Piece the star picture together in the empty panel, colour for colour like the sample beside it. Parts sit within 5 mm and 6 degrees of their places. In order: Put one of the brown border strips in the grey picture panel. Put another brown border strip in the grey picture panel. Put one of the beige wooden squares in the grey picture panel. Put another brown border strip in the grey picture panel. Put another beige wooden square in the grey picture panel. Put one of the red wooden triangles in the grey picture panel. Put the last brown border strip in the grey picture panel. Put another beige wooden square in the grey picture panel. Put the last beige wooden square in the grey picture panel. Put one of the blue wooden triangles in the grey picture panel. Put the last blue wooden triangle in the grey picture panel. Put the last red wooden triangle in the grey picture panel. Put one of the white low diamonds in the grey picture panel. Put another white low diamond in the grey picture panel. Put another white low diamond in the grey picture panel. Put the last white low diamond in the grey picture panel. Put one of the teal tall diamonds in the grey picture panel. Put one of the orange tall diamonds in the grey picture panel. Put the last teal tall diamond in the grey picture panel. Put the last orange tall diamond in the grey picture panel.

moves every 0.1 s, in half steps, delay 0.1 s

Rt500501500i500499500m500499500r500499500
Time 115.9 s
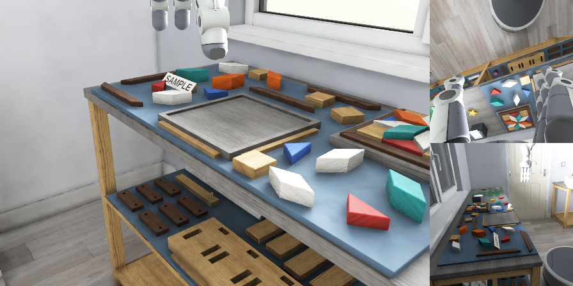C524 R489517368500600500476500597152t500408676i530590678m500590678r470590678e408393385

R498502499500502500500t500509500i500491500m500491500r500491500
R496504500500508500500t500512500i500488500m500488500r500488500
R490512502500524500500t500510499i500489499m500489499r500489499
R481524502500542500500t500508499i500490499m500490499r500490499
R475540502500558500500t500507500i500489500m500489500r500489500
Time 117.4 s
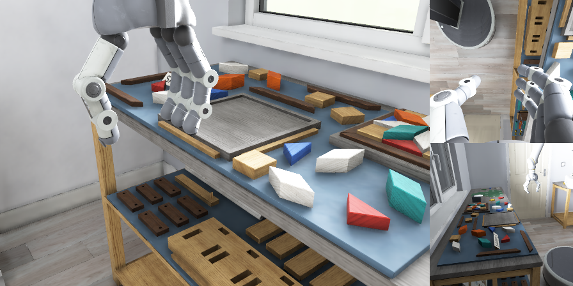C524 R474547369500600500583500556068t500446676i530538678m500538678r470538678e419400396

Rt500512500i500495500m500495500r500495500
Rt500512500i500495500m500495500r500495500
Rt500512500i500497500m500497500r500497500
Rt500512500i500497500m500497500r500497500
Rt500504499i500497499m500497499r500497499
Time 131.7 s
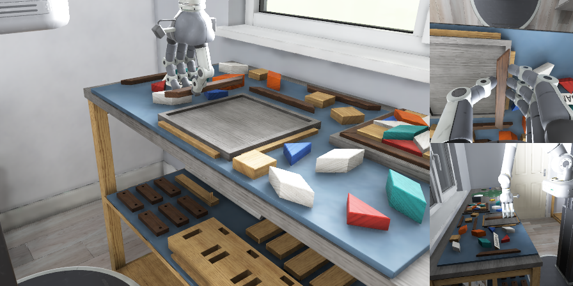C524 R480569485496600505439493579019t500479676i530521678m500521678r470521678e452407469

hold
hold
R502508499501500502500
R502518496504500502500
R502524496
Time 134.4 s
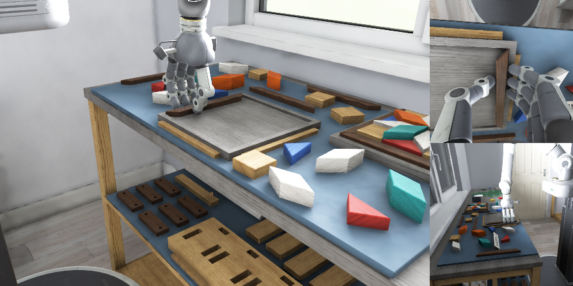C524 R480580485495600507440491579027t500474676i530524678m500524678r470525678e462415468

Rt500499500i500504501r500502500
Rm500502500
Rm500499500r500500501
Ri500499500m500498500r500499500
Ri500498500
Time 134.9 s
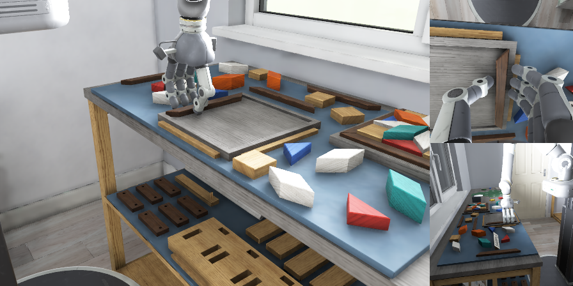C524 R480580485495600507440491579033t500471676i530529678m500528678r470527678e462416468

Ri500497500
hold
R500500500
hold
R500494500t500498500i500502500m500502500r500502500
R500482500
R495466507m500501500
R490446519
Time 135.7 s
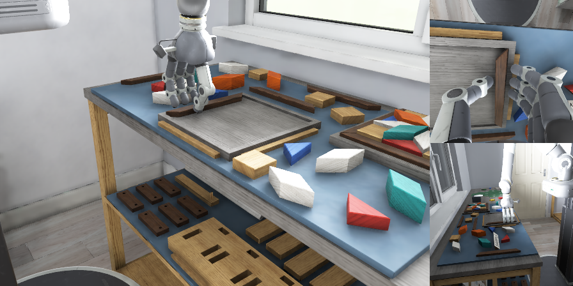C524 R480578485496600507440491579035t500470676i530528678m500528678r470528678e459412467

R478444542497500500500
R460456570
R446472595
R441480604497500500500e430490572
R441486607e427498575
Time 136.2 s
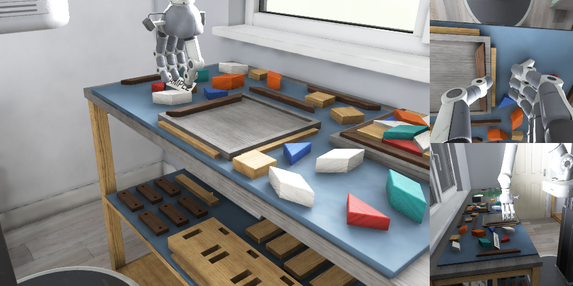C524 R472566499496600506440493579036t500470676i530529678m500528678r470528678e445405476

R438490610499500498500e432504568
R440494608
R439498608499500498500
R440504608
R438508610499500498500
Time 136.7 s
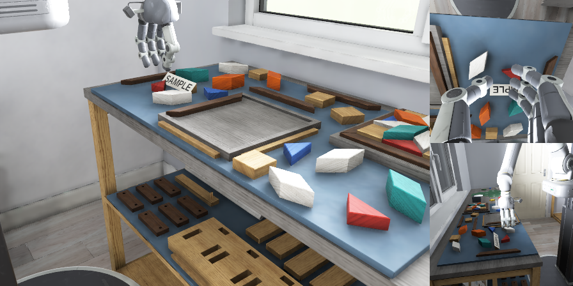C524 R456564529497600504440495580036t500470676i530529678m500528678r470528678e426407495

R441512604
R443514600499502498500e447536555
R453516587e452536548
R463514568500500500500e466530537
R476510543
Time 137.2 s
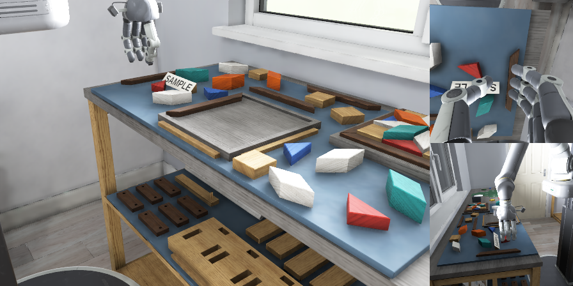C524 R440567557499600502441498581036t500470676i530529678m500528678r470528678e411415510

R488506520
R494504508
hold
hold
hold
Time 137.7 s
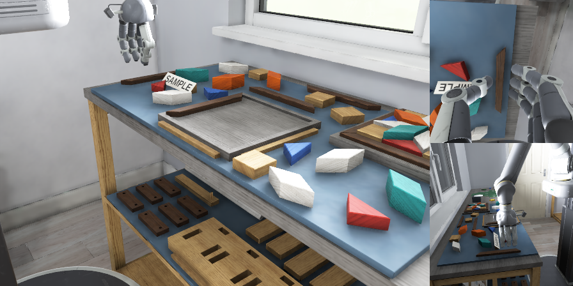C524 R436569563498600502441498580036t500470676i530529678m500528678r470528678e409419514

hold
hold
R500506500
R500514500
R502528499
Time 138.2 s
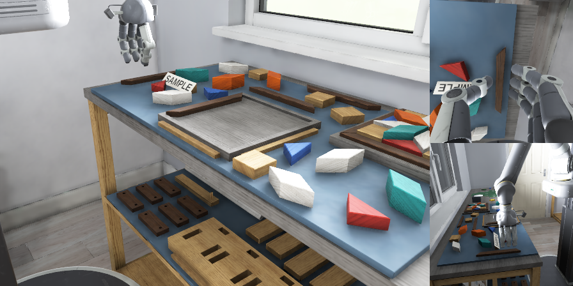C524 R436570563498600502441497580036t500470676i530529678m500528678r470528678e409419514

R502540499
R502546499
R502544499
R502536499
R500526500
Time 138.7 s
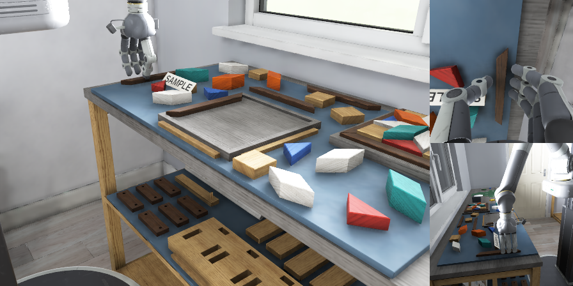C524 R437581563498600502441498580036t500470676i530529678m500528678r470528678e412426519

R500516500
R500506500
hold
hold
R500500500t500505500i500494500m500496500r500495500
hold
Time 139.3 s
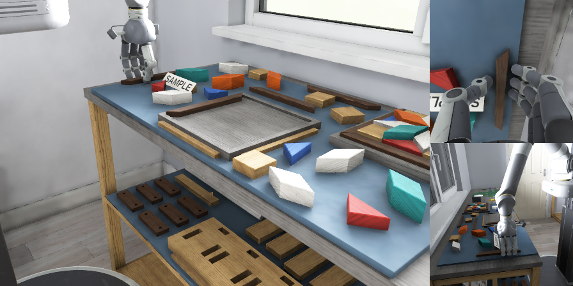C524 R437584563498600502441497580035t500470676i530529678m500528678r470528678e413428520

Rt500505500i500494500m500496500r500495500
Rt500505500i500494500m500496500r500495500
Rt500505500i500494500m500496500r500495500
Rt500505500i500494499m500496500r500495500
Rt500499500i500499499m500496500r500499500
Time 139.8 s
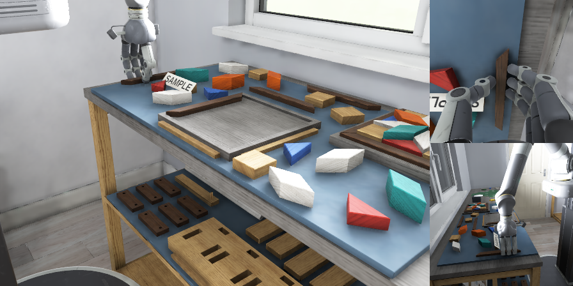C524 R437584563498600502441497580022t500476676i530520679m500522678r470521678e413428520

Rm500496500
Rt500502499i500498499m500501500r500499499
Rt500506498i500497499m500500499r500497499
Rt500509498i500496499m500499499r500496499
Rt500510497i500495499m500496499r500495499
R500492500
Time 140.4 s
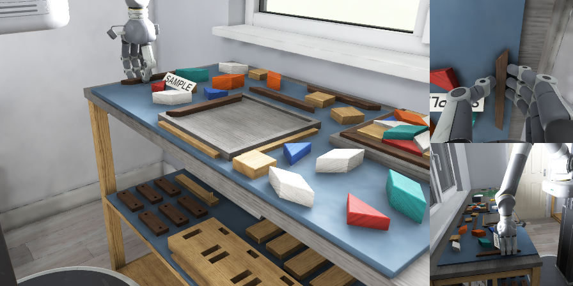C524 R437584563498600502441497580020t500477676i530519678m500520678r470520678e413428520

R500482500t500508497
R505460496500504500500i500494498
R514434488500508500500
R537428472500518500500
R567442452500534500500e512458461
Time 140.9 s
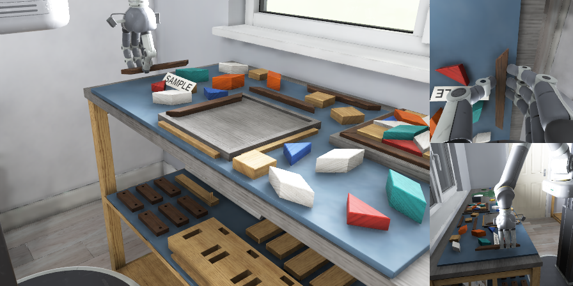C524 R439573561499600503444497583019t500477676i530519678m500520678r470520678e412422516

R588462434501546502500e526470465
R600476426501550502500e540478469
R603484424500552500500
R603488424500554500500
R600492424500552500500
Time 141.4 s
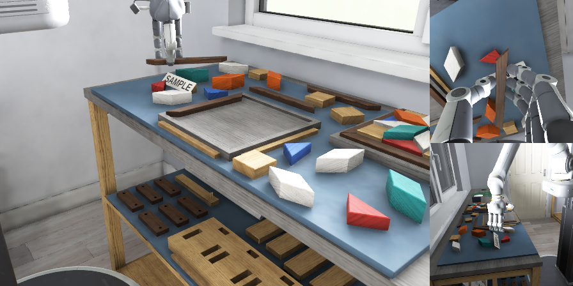C524 R464565543499600504486496599019t500477676i530519678m500520678r470520678e420414506

R602494422500552500500
R602498422502554499500
R603502424502554499500e547514487
R603504424502552499500e548520491
R602506425500552497500e550524492
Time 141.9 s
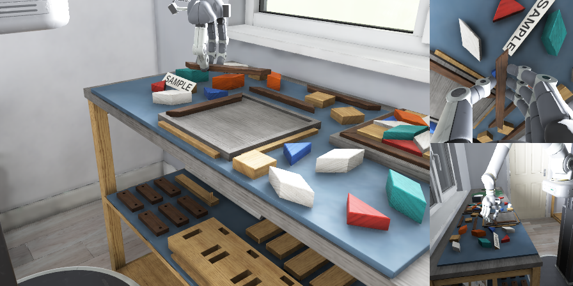C524 R492564522501600505537495593019t500477676i530519678m500520678r470520678e434415501

R600510424500552497500e553528492
R596514427502550499500e555534493
R585514436502544499500e547534494
R568512451500534497500
R544508468500522497500
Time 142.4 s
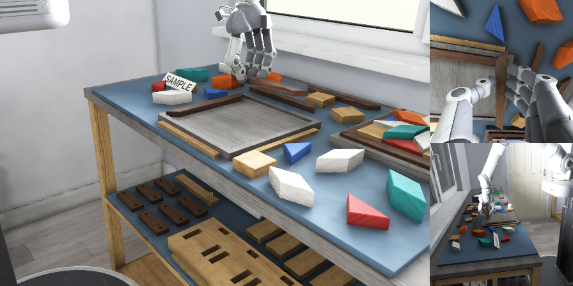C524 R518568503504600505574494567019t500477676i530519678m500520678r470520678e449423498

R523504484500512497500
R508504491
R502504499
hold
hold
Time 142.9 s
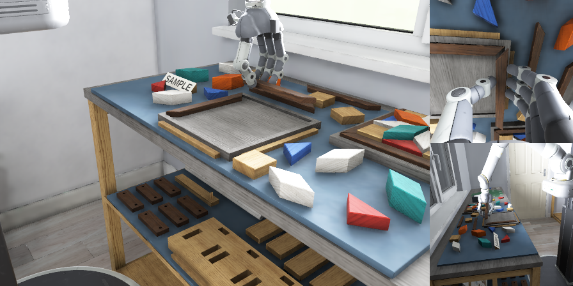C524 R523569499506600504579493561019t500477676i530519678m500520678r470520678e453426498

R500500500
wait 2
R499508498500502500500
R499516498500504497500
R500524500
R499526498
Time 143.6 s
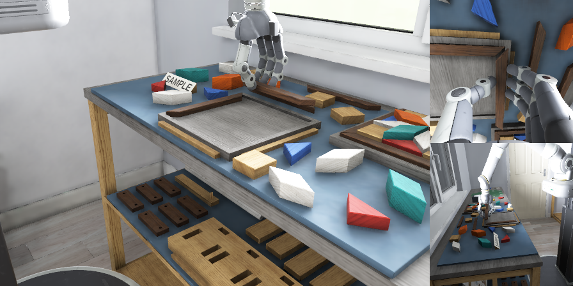C524 R523571499507600504580492560019t500477676i530519678m500520678r470520678e453427498

R499526498
R500522500
R500516500
R499512498
R499508498t500507498r500494498
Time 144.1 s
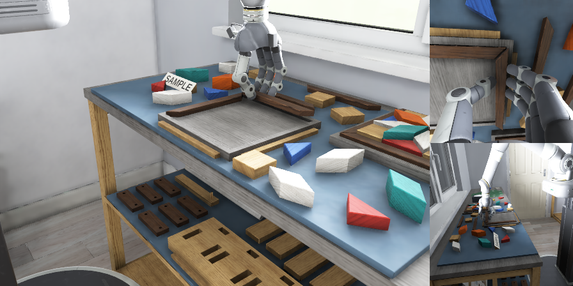C524 R523577499507600504580492559019t500477676i530519678m500520678r470520678e456431498

R499506498
R499506498
R499506498
R500506500
R500504500
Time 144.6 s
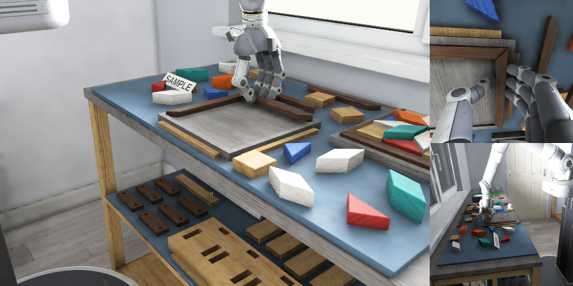C524 R522579499507600504580492559019t500477676i530519678m500520678r470520678e457432498

hold
R500500500
hold
hold
Rt500504499i500497499m500498499r500497499
Rt500501500i500500501m500500501r500499500
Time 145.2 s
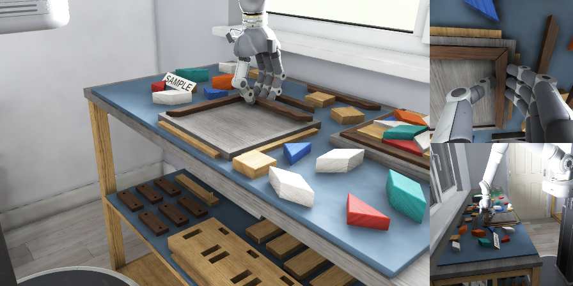C524 R522580499507600504580492559019t500477676i530519678m500520678r470520678e458432498

R501500502t500499500i500502500m500502500r500502500
Rt500497500i500503500m500503500r500503500
Rt500496500i500504500m500504500r500504500
Rt500496500i500506500m500505500r500506500
Rr500504500
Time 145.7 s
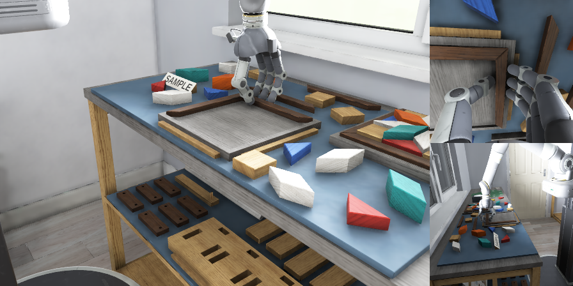C524 R522580499507600504580492559028t500473677i530523678m500524678r470524679e458433498

hold
Rt500499499
hold
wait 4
R500488500t500492500i500509500m500509500r500509499
R503474500t500484500i500517500m500517500r500517499
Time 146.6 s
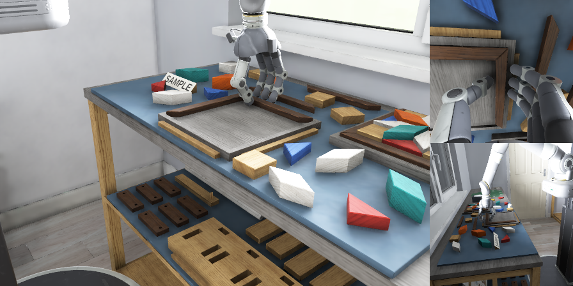C524 R522580499507600504580492559032t500471676i530527678m500526678r470527678e457432498

R508456501500492500500t500484500i500516500m500517500r500516500
R517444504498482501500e484476493
R536448509498462501500e501486486
R554462512500442503500i500502500r500502500e525500474
R567476514500430503500
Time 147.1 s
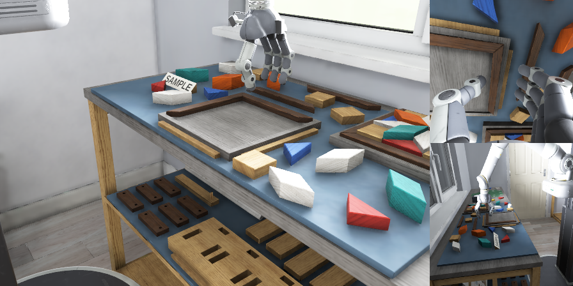C524 R527569500506600505570492571066t500455676i530543678m500544678r470543678e455427496

R573484515498424501500
R571490516500422500500
R571494516500422500500
R574500516500422500500
R572504518500424500500e549564480
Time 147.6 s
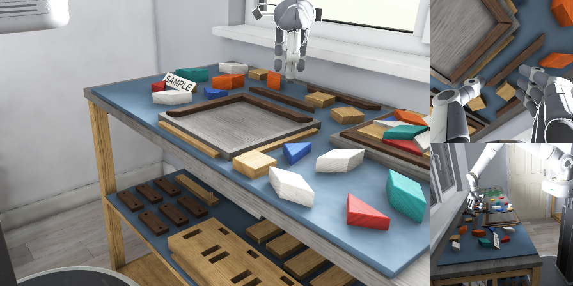C524 R546564504500600506506494600067t500454676i530544678m500545678r470544678e468435487

R568510516499428498500
R563512515499432498500
R552512512500446497500
R538510508502460499500
R521506506502476499500
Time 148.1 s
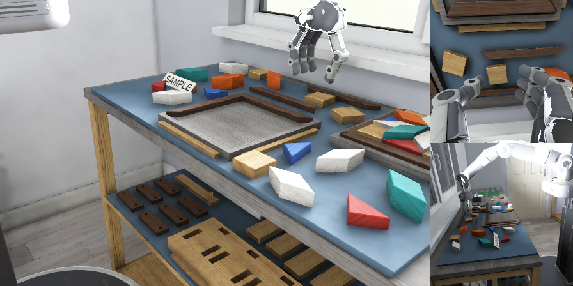C524 R564567508497600504441495581067t500454676i530544678m500545678r470544678e481456481

R509504505
R504502502499498498500
hold
hold
R500498500502500499500
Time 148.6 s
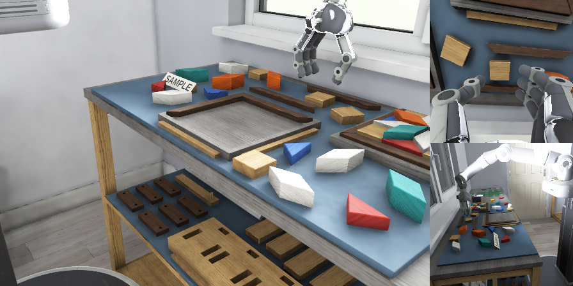C524 R566568509496600503435495576067t500454676i530544678m500545678r470544678e482459481

hold
hold
hold
R500506500
R500514500500498500500
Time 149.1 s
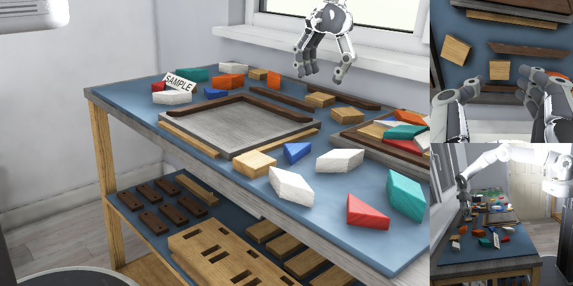C524 R566568509497600504435495576067t500454676i530544678m500545678r470544678e482458481

R500530500
R500542500500496500500
R500546500
R502542499
R499536498
